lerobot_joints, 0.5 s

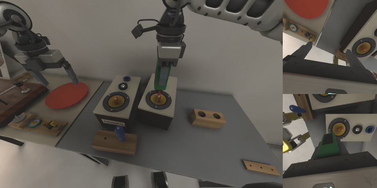R joints 108 33 -85 106 -71 100 -5, 387 -101 1063, 0 0 -100, 98 -18 0, 42. L joints 108 56 -98 94 -79 96 -142, 461 300 1015, 0 0 -100, 0 -100 0, 110. Torso joints 380. Base. Head -5 45. Camera 121 -7 1255, 70 -6 -71, -9 -100 0
{"right_j1.pos": 108.4, "right_j2.pos": 33.3, "right_j3.pos": -85.4, "right_j4.pos": 106.3, "right_j5.pos": -70.9, "right_j6.pos": 99.7, "right_j7.pos": -4.6, "right_grip.pos": 38, "left_j1.pos": 108.5, "left_j2.pos": 56.5, "left_j3.pos": -98.3, "left_j4.pos": 94.4, "left_j5.pos": -79.3, "left_j6.pos": 96.3, "left_j7.pos": -142.2, "left_grip.pos": 100, "t1.pos": 379.7, "forward.pos": 0.0, "left.pos": 0.0, "turn_left.pos": 0.0, "pan.pos": -5.0, "tilt.pos": 45.1}

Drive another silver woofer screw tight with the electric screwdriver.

{"right_j1.pos": 110.0, "right_j2.pos": 27.3, "right_j3.pos": -84.7, "right_j4.pos": 90.2, "right_j5.pos": -71.7, "right_j6.pos": 104.1, "right_j7.pos": -13.3, "right_grip.pos": 29, "left_j1.pos": 108.4, "left_j2.pos": 56.5, "left_j3.pos": -98.4, "left_j4.pos": 94.5, "left_j5.pos": -79.4, "left_j6.pos": 96.2, "left_j7.pos": -142.2, "left_grip.pos": 100, "t1.pos": 379.8, "forward.pos": -0.1, "left.pos": 0.0, "turn_left.pos": 0.0, "pan.pos": -5.1, "tilt.pos": 45.0}
